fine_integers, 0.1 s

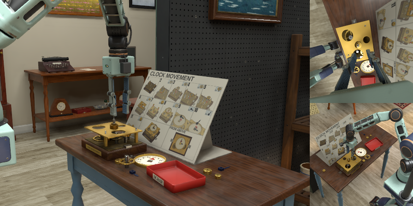R 495 160 154, 1 0 -100, 99 13 1, 39. Base. Camera -32 -847 395, 55 81 -19, 83 -56 1
49527,15979,15449,20649,23593,112,3940,0,0,0

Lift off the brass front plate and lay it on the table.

48647,18218,14098,21210,23086,113,4240,-8,-4,0
